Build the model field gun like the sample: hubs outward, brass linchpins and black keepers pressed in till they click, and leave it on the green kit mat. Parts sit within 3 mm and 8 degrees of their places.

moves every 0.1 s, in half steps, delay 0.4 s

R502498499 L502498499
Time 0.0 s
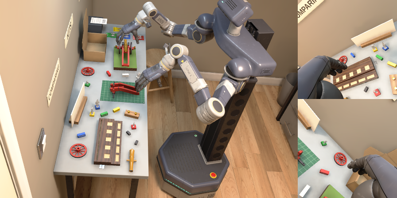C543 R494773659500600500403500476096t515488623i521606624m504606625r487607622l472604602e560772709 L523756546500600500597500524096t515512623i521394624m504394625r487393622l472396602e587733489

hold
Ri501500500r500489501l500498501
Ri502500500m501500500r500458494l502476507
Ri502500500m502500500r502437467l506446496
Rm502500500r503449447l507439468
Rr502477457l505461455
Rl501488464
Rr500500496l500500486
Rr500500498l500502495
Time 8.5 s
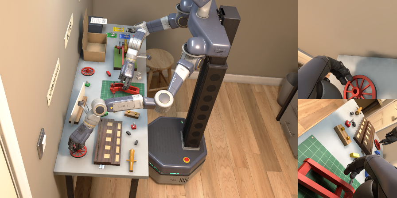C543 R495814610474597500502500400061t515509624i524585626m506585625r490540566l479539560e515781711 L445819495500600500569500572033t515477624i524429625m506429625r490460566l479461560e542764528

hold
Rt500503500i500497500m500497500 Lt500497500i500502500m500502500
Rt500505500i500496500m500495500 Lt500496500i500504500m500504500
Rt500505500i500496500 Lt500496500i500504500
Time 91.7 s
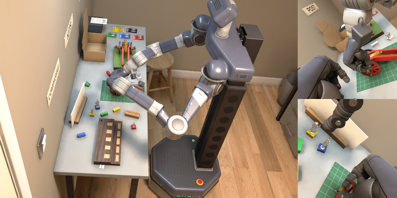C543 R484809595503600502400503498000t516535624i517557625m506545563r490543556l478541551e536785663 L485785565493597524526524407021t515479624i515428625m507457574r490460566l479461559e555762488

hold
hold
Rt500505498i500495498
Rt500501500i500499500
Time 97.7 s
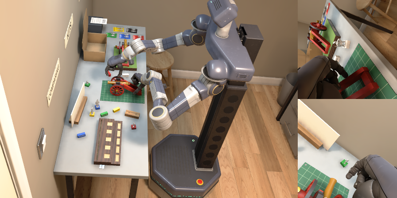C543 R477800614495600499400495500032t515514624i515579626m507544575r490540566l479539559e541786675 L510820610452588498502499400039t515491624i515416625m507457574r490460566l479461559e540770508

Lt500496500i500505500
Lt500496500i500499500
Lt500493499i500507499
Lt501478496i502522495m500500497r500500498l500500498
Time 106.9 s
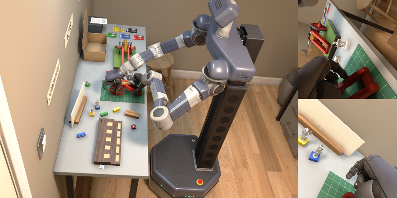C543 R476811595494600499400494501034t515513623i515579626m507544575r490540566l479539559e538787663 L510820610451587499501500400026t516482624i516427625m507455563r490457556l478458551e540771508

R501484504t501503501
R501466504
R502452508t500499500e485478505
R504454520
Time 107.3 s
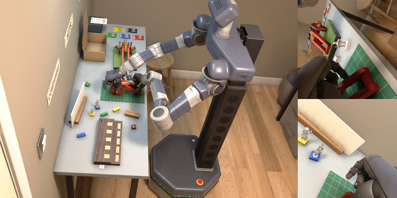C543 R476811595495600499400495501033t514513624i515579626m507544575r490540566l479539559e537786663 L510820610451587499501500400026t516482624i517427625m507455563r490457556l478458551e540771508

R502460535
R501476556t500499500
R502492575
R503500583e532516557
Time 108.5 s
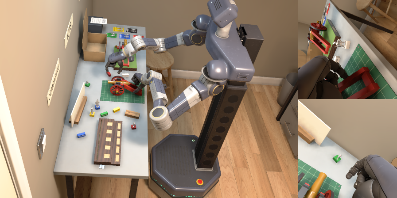C543 R476801624493600499400493501032t515515625i515579626m507544575r490540566l479539559e546788681 L510820610451587499501499400026t517482624i517427625m507455563r490457556l478458551e540771508

hold
R497510499
R497522497499502498500
R499522498
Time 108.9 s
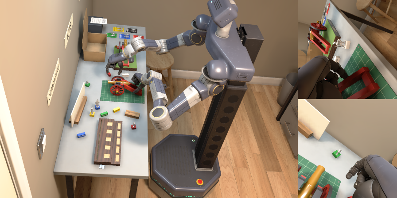C543 R476805626494600500400494501032t515515625i515579626m507544575r490540566l479539559e549791682 L510820610451587499501499400026t517482624i517427625m507455563r490457556l478458551e540771508

R502518499500500500500
R504522501
R504530501
R502540499
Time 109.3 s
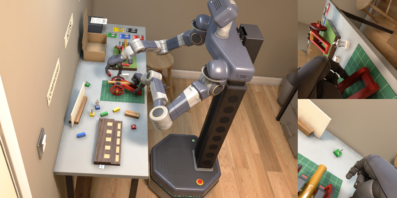C543 R476808626494600499400494501032t515515625i515579626m507544575r490540566l479539559e550791682 L510820610451587499501499400026t517482624i517427625m507455563r490457556l478458551e540771508

R501546497
R501546497t505499501
Rt506499501
R501524502
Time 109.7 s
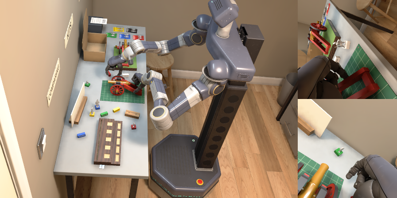C543 R476809626494600499400494501031t512515624i515579626m507544575r490540566l479539559e551792682 L510820610451587499501499400026t516481624i517426625m507455563r490457556l478458551e540771508

R503514501t506500502e508504506
R502502499
R502492499t504501501
R502480499
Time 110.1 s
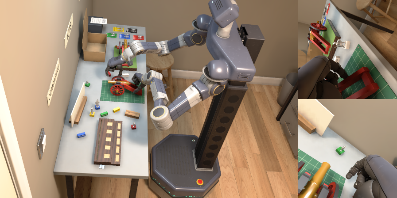C543 R476811626496600499400496501033t513514623i515579626m507544575r490540566l479539559e551793681 L510820610451587499501499400025t516481624i517426625m507455563r490457556l478458551e540771508

R503472501t500501500
R503482501t498500500
R502494499t497500500
Rt498500499
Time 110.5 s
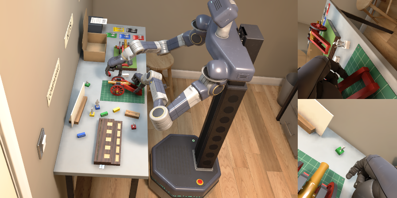C543 R476810626496600500400496501033t518514625i515579626m507544575r490540566l479539559e550792682 L510820610451587499501499400026t517481624i517426625m507455563r490457556l478458551e540771508

hold
Lt506470491i503530490
R502494499 Lt502489498i500511498
R502488499 L502508499t500501500i500499500
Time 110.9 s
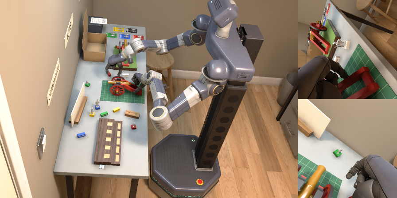C543 R476807626494600500400494501032t516514625i515579626m507544575r490540566l479539559e549791682 L510820610451587499501499400026t517481624i517426625m507455563r490457556l478458551e540771508

R501484502 Lt500502500i500498500
R501480502 L501506497t501503500i501497500
R504474505498496501500 L500500500t501503500i500497500
R508472512497490503500 L502496499t499511500i499488500m500501505r500502504l501502502
R511472522495486504500 L502488499t499509500i499490500m500502507r500501503l501503503
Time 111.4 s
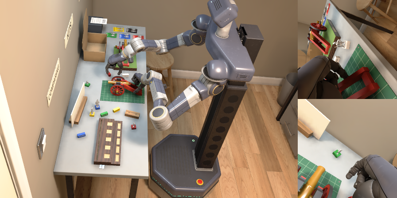C543 R476805626494600500400494501032t515514624i515579626m507544575r490540566l479539559e549790682 L510820610451587499501499400028t516483624i516425625m507455563r490457556l478458551e540771508

R513474527492484502500 L502478499t499506500i499494500m500502507r500502507l500502506e491480499
R514478531490482503500 L502460499t499501500i499500500m500500506r500500504
R515480535491480505500 L499444496502500499500m500500504r500500503l500500503
R516480537490480503500e535504531 L485434478505496490500t499499500m500500503r500500502l501500502
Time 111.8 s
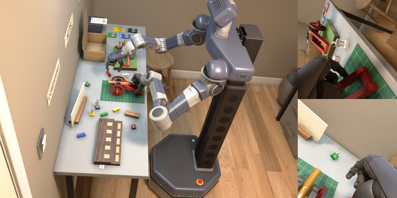C543 R476800627493600498400493498032t515514624i515579626m507544575r490540566l479539559e548789684 L510820610452588498501499400035t517488624i517419626m507455564r490457557l478459552e540771508

R515484535490480503500 L467430454511492480500r500500502
R515486535492480502500 L452434433514490472500r500500502l501500502
R515486533492482500500 L443444419518488469500l500500501
R513488529492484500500 L439454412520486469500r500501501l500500501
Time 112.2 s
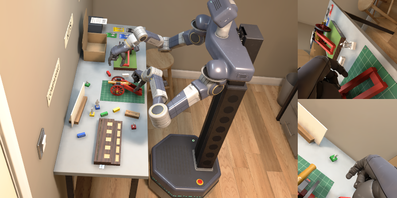C543 R479795634491599491402490484032t515514624i515579626m507544575r490540566l479539559e555791689 L510812610452588499501500400043t515494624i515414626m507456572r490459563l478461557e538766507

R513490527492486500500 L441462412520488471500r500501501
R510490524494488500500 L444466415521490473500
R508490519496490501500 L449470424519490475500
R506492513498492501500 L461476443513492481500
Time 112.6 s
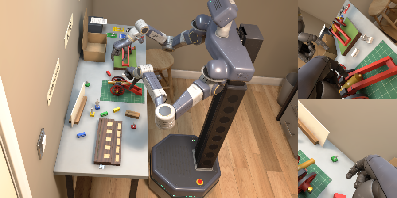C543 R482792642492598483405487471032t515514624i515579626m507544575r490540566l479539559e562792695 L501798596469595505510509401042t515493624i515414626m507457574r490459565l479461559e544756495

R505494509498494501500 L476484463508494487500e499494498
R504498505 L490490482e499494498
Le500500500
L502500499500500500500
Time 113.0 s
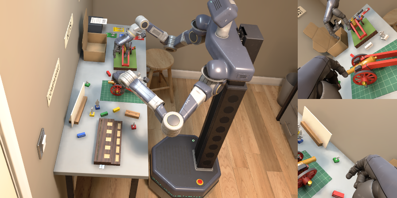C543 R484790647493597477409485462032t515514624i515579626m507544575r490540566l479539559e565792696 L488790578488598519521521405042t515493624i515414626m507457574r490460566l479461560e551761490

hold
R502498499
hold
hold
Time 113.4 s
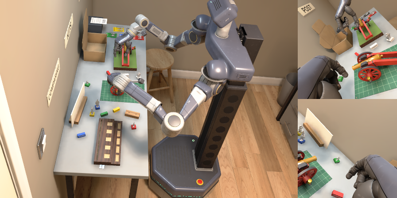C543 R484789648493597476410484460032t515514624i515579626m507544575r490540566l479539559e566792697 L485788573494597523525523406042t515493624i515414626m507457574r490460566l479461560e551760490

hold
hold
hold
hold
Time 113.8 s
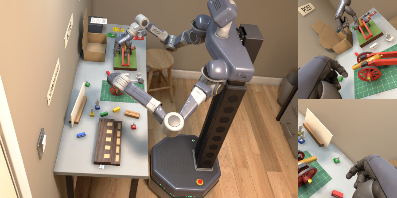C543 R484789648494597476410484460032t515514624i515579626m507544575r490540566l479539559e566792697 L485788573494597523525524406042t515493624i515414626m507457574r490460566l479461560e551761490

hold
hold
hold
hold
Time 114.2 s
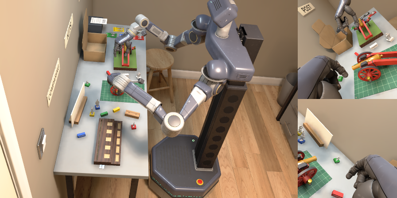C543 R484789648493597476410484460032t515514624i515579626m507544575r490540566l479539559e566792697 L485788573494597523525523406042t515493624i515414626m507457574r490460566l479461560e551761490

done
